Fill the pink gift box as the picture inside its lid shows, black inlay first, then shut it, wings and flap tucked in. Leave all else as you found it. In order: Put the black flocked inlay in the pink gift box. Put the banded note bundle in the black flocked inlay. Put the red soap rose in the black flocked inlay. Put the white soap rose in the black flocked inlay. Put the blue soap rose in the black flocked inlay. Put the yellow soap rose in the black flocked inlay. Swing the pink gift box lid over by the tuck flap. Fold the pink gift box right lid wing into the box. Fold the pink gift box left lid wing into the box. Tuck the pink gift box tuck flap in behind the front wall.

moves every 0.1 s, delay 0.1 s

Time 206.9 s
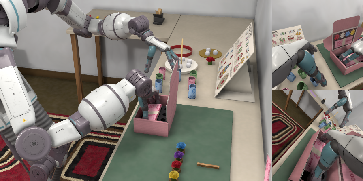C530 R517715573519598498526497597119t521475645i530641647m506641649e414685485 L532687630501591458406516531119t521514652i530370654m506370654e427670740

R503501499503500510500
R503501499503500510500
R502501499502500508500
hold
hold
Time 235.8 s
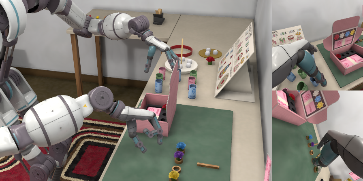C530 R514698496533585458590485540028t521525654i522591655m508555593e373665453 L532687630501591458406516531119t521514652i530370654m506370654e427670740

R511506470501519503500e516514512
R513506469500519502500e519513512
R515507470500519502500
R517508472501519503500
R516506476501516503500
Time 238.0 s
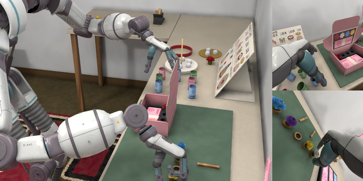C530 R529713464499588452599493485028t521525654i522591655m508555593e393678467 L532687630501591458406516531119t521514652i530370654m506370654e427670740

hold
hold
Rt500504500i500498500
Rt500507500i500495500
Ri500495500
Rt500505500i500494500
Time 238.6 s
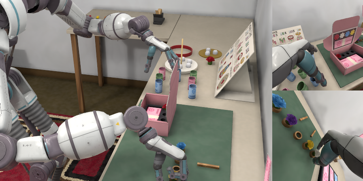C530 R529714464499588452599492485021t521529654i522588655m508555593e393678467 L532687630501591458406516531119t521514652i530370654m506370654e427670740

Rt500502499i500498499m500500499
Ri500498499m500500498
Rm500500497
Ri500499500
hold
hold
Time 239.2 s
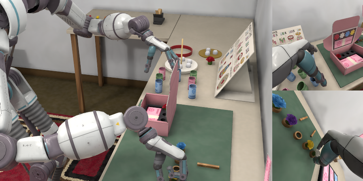C530 R529714464499588452599492485018t521531653i523585654m509555590e393678467 L532687630501591458406516531119t521514652i530370654m506370654e427670740

hold
hold
R499490501
R496479502m500499499
R487470506500499500500e494489489
R477469514500498500500
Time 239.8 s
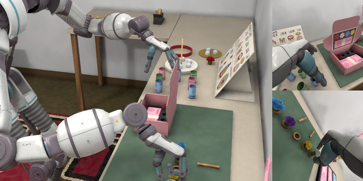C530 R528708464499588452599492485018t521531653i522585654m509554589e392675465 L532687630501591458406516531119t521514652i530370654m506370654e427670740

R475474528500494500500
R476484541500491500500
R480489549500489500500t501501500
R485491552500488500500
R488492552500489500500e501504504
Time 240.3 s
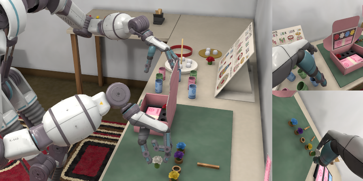C530 R517697481507588452600491497018t521531653i522585654m509554589e385674462 L532687630501591458406516531119t521514652i530370654m506370654e427670740

R490493553500489500500e506505506
R494493553500488500500t500501500
R496494554500488500500
R499494554501489500500
R501495553501489500500
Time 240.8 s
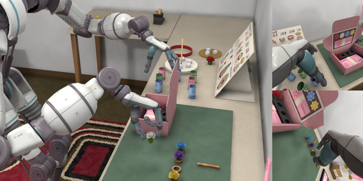C530 R513693510518587454598490519018t522531653i523585654m509554589e389678467 L532687630501591458406516531119t521514652i530370654m506370654e427670740

R504495553500489499500
R505496553500489499500e524510519
R507497552501489500500e526509520
R509497552501490500500e526509522
R511498552500490499500
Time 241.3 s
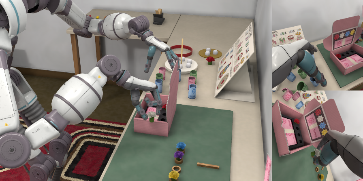C530 R517690542528587459591490540018t522531653i523585654m509554589e404685480 L532687630501591458406516531119t521514652i530370654m506370654e427670740

R513499551500490499500
R515500550501490500500
R516500549501490500500
R516506541501492499500t499501500
R514515531500494499500
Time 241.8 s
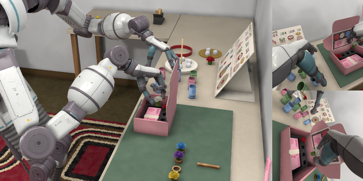C530 R524690567535587465583489555018t522531653i523585654m509554589e417688492 L532687630501591458406516531119t521514652i530370654m506370654e427670740

R512522515
R509526502t500501500e495502499
R507526496501499500500e491502495
R506523496e491503497
R503514498
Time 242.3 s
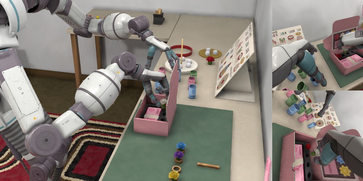C530 R531702575537587467580489560018t521531653i523585654m509554589e417691497 L532687630501591458406516531119t521514652i530370654m506370654e427670740

hold
hold
R500500499
hold
hold
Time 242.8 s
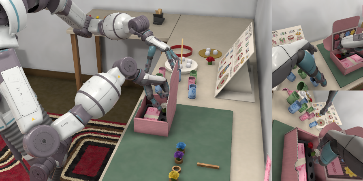C530 R531705575537587467579489560018t521531653i523585654m509554589e417691496 L532687630501591458406516531119t521514652i530370654m506370654e427670740

Rt501501500
hold
hold
R500503501499504497500
R501506502497507494500
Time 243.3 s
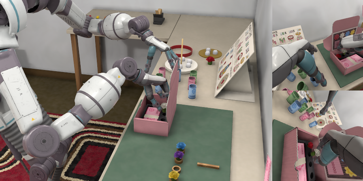C530 R531705574538586466581487558018t522531653i523585654m509554589e416692498 L532687630501591458406516531119t521514652i530370654m506370654e427670740

R500508503497506494500
R500507503498505495500
R500508501498503497500t500501500
R500509500
R499509499
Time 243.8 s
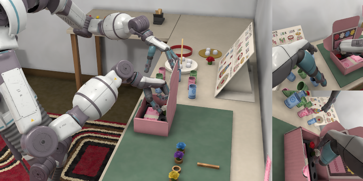C530 R532709575541582459584484552018t522531653i523585654m509554589e413695502 L532687630501591458406516531119t521514652i530370654m506370654e427670740

R499508500
hold
R500501500
hold
hold
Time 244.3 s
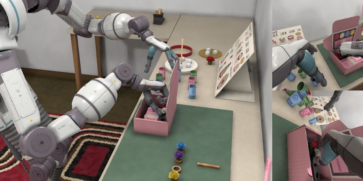C530 R531711575541581459584484552018t522531653i523585654m509554589e411696502 L532687630501591458406516531119t521514652i530370654m506370654e427670740

hold
Rt500499500i500499500
Ri500501500
Rt500499500
Rt500499500i500502500
Rt500498500
Rt500497500i499502500m500500501
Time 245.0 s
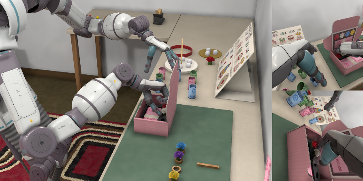C530 R531711575541581459584484552020t521530653i523587655m509554589e411696502 L532687630501591458406516531119t521514652i530370654m506370654e427670740

Rm500500502
Ri500501500m500500503
R500499500
Rm500501502
hold
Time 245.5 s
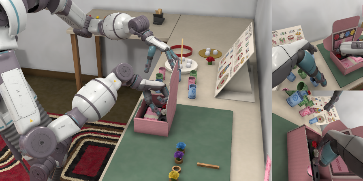C530 R531711575541581459584484552023t521527653i522589655m509554592e411696502 L532687630501591458406516531119t521514652i530370654m506370654e427670740

hold
Lm500501500
Li497500500m500518500
Li494500500m500549485
Li493500499m502566457
Li495500499m503551443
Lm503523458
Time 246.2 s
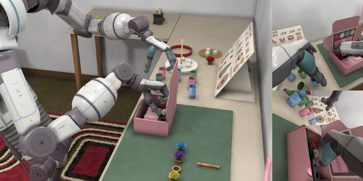C530 R531711575541581459584484552024t521527653i522589655m509555593e411696502 L532687630501591458406516531091t521514652i523371653m507434624e427670740

hold
Lm500501494
Lm500500498
hold
hold
R498492502t500497500i499502500 L501498499500504496500t500498501i500510502
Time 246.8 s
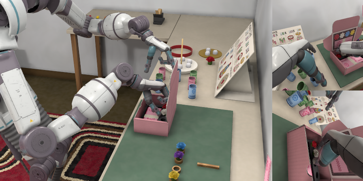C530 R531711575541581459584484552024t521527653i522589655m509555593e411696502 L532687630501591458406516531085t521514652i522371653m509446593e427670740

R496482503 L502497498500508492500t500494501i500513502
R493471504t500498500e508496499 L503496498500511490500t500491501i500514501
R489466502502501500500i500501500e508496498 L504495497500514489500t500489501i500511500
R483470487507503502500e496497490 L504494497500515488500t500489501i500510500
R479479469511506504500e482498480 L504495497500515488500i500510500
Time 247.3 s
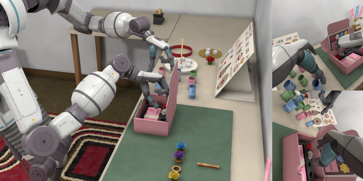C530 R527698576541583461584482551027t521525653i522591655m509555593e413695500 L534685629508590458418530548064t522502655i522389654m509446593e429663745

R479486457514508505500e472496473 L504494496500514487500t500496498i500510500
R480492452516508505500e466494469 L504495496500514488500t500494499i500511500
R482495449516508505500 L504496496500515488500t500491499i500511500
R484497448516508506500 L505497497500515488500t499490500i500511500
R486499448516508506500 L505496497500515488500t500489500i501510500
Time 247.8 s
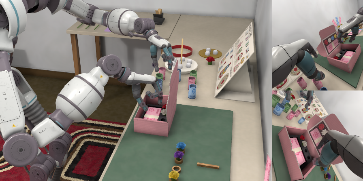C530 R517693555530593479591478535027t521525653i522591655m509555593e398692487 L536682627517588455441545567047t522492653i522405654m509446593e433654749

R488501448516508505500 L504496497500515488500t500489500i500504500
R492503450516509505500 L504496496500515487500t500489500i500504500
R498505452516509505500 L505497497501515487500t500489500i500503500
R507508456516508505500 L505497497501515488500t500490500
R515510462516508505500 L505497497500514488500t500498500i500504500
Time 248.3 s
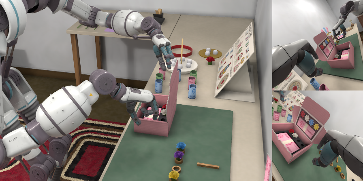C530 R511694529520598505597480513027t521525653i522591655m509555593e379685473 L539680625524583450473555579025t521475653i522415655m509446593e436659745

R525512468516508505500 L506499497500514488500t501489498i502515497m500500497
R532513475515508505500 L506499498501515488500t500499500i500500501m499500500
R539514482515508505500 L505498498501515488500i500497501m500500501
R542514487515508505500 L505499497501515488500t500501501i499492501
R536511492513507504500 L505500497501515488500
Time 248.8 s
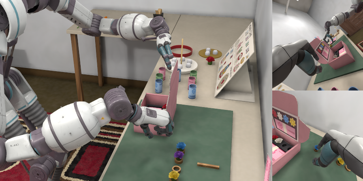C530 R525700514513594532599489494027t521525653i522591655m509555593e385685474 L542678623529577443509557582015t522468653i523419655m508446592e440668736

R526507496509505502500 L506499497500514488500t500499500
R513504499504503500500 L505499497500514488500
L504499497501515488500
L505499498501515488500
L506500497501514488500
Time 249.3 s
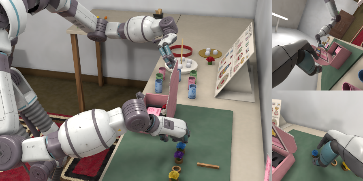C530 R536703512512589545599494485027t521525653i522591655m509555593e394687479 L545677621529570435547549573016t522468653i523416655m509446593e451672726

L506502497501514488500
R501500500 L506501497501514488500
L506501497501514488500
L506501497501515488500
L506501497501515488500e520493489
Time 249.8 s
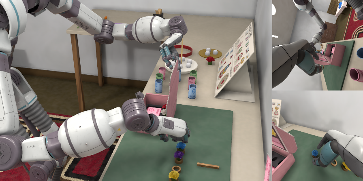C530 R537703512512589545599494485027t521525653i522591655m509555593e394687479 L548678619527564428573535559016t522468653i523416655m509446593e459672720

L506501497501514488500
L506502497501514488500
L506502497501514488500
L507501497502514488500
L506502497502514488500
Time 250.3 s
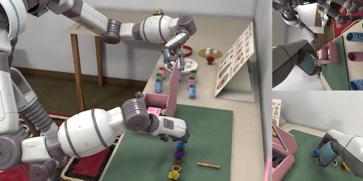C530 R536703512512589545599494485027t521525653i522591655m509555593e394687479 L551678617520559422593513534017t522468653i523416655m509446593e471668712

L505502497501512490500
L504501498501508493500
L502500499501504496500
hold
L499501500500500500500
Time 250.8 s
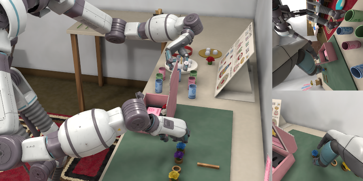C530 R536703512512589545599494485027t521525653i522591655m509555593e394687479 L553679616515558420598499518017t522468653i523416655m509446593e475666708

hold
L500500500
hold
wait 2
R509507502500500501500
R518514504
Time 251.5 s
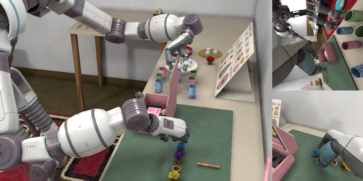C530 R537704512512589545599494485027t521525653i522591655m509555593e396687480 L553679616515558420598499518017t522468653i523416655m509446593e475667709

R518518506501499500500
R512519506
R507517506500500500500
R503514506
R501508503
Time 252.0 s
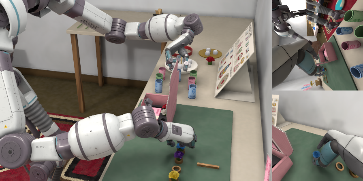C530 R544713515511588545599495486027t521525653i522591655m509555593e400689484 L553679616515558420598499518017t522468653i523416655m509446593e475667709

hold
R500500500
hold
Rt500502500i500499500
Rt500506500i500495500
hold
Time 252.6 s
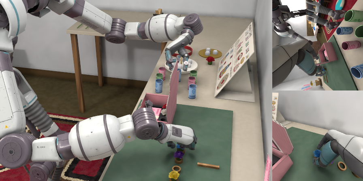C530 R544715516511588545599495485027t521525653i522591655m509555593e400690485 L553679616515558420598499518017t522468653i523416655m509446593e475667709

Rt500505500i500495500
Rt500501500i500498500
Rt500501500i500498500m500500499
Rt500502500m500500498
Ri500498500m500500497
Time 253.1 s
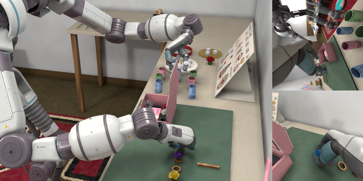C530 R544715516511588545599495485019t521531653i522586655m509555592e400690485 L553679616515558420598499518017t522468653i523416655m509446593e475667709

Ri500498500
Rt500502499i500497499
Rt500503499
hold
Ri500498500
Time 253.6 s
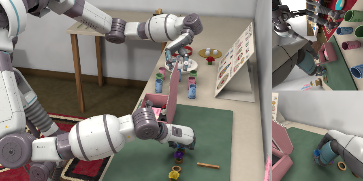C530 R544715516511588545599495485017t521532653i523584654m509555590e400690485 L553679616515558420598499518017t522468653i523416655m509446593e475667709

hold
hold
R499490499
R495479498
R485472492
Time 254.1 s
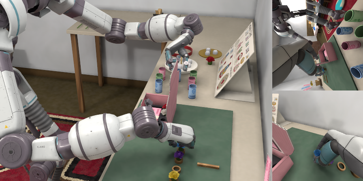C530 R543710515511588545599495485017t521532653i523585655m509555590e400689483 L553679616515558420598499518017t522468653i523416655m509446593e475667709

R473471488500502500500
R463474495501508499500
R458480507501514499500
R460485519501517500500
R467487526502519500500
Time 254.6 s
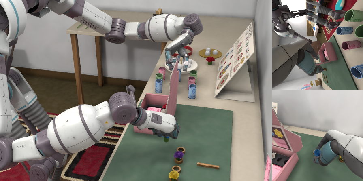C530 R525697516521588543594494467017t521532653i523584655m509555590e382692482 L553679616515558420598499518017t522468653i523416655m509446593e475667709

R475489532502519499500
R480491535501519499500
R486492538501519499500
R492493541501520500500
R498495544501520500500
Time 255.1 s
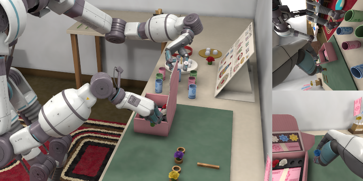C530 R516692535537586535576493436017t521532653i523584655m509555590e378705508 L553679616515558420598499518017t522468653i523416655m509446593e475667709

R504497547501519499500e519517562
R510498550501519499500e528508542
R515500550501519500500e539500521
R518507543501516500500e540495507
R518516533501511500500e533494498
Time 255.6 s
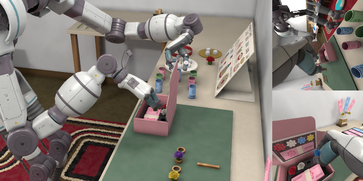C530 R522692559549584522550493413017t521532653i523584655m509555590e393709527 L553679616516558420598499518017t522468653i523416655m509446593e475667709

R515522518500506500500e520494489
R511525506e505497489
R508525500e495499495
R506523500e493501498
R503514500
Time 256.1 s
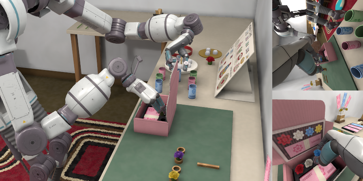C530 R528703563550584519545493411017t521532653i523584655m509555590e398707524 L553679616515558420598499518017t522468653i523416655m509446593e475667709

hold
hold
hold
hold
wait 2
R500504500501500498500
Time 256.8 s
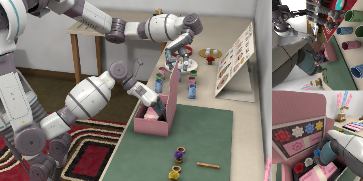C530 R528706563550584519545493411017t521532653i523584655m509555590e397707524 L553679616515558420598499518017t522468653i523416655m509446593e475667709

R499508499502500496500
R499509499501501496500
R500506500
R501507501
R501507501
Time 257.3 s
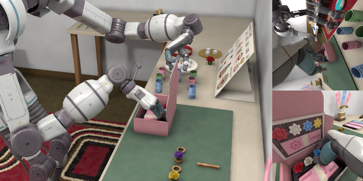C530 R528709563554582520544492410017t521532653i523584655m509555590e392708524 L553679616515558420598499518017t522468653i523416655m509446593e475667709

R501507501
R501506500
R500504500
hold
hold
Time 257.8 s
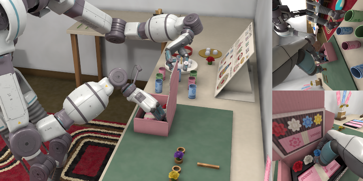C530 R528712563554582520544493410017t521532653i523584655m509555590e392708524 L553679616515558420598499518017t522468653i523416655m509446593e475667709

hold
Rt500501500i500499500
Rt501500500i500499500
Rt500499500i500501500
Rt500499500
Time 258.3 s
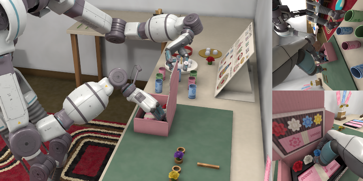C530 R528712563554582520544492410018t521531653i523585655m509555590e392708524 L553679616515558420598499518017t522468653i523416655m509446593e475667709

Rt500499500i500502500
Rt500498500
Rt500498500i500502500
Rt500498500m500500501
Rm500500502
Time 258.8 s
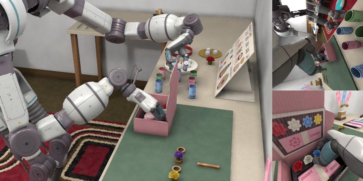C530 R528712563554582520544492410021t521529653i523588655m509555590e392708524 L553679616515558420598499518017t522468653i523416655m509446593e475667709

Rt500499500m500500502
Rt500499500m500500502
R500499501
hold
hold
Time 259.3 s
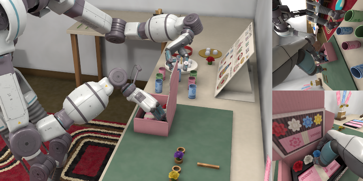C530 R528712564554582520544492410022t521528653i523588655m509554592e392708524 L553679616515558420598499518017t522468653i523416655m509446593e475667709

hold
R497491499t500497500i499503499e502499495
R494481498e504498494
R491471497i499503500e505498496
R487466495499498501500e505498494
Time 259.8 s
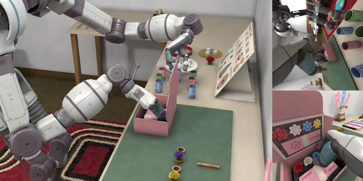C530 R527706563554582520544492410026t521526653i522590654m509555592e393708523 L553679616515558420598499518017t522468653i523416655m509446593e475667709

R482470482495495504500e502495479
R479480467490493507500e497490463
R480487458488491508500e495485453
R482493455487489509500e494482449
R486496456487489510500e494480450
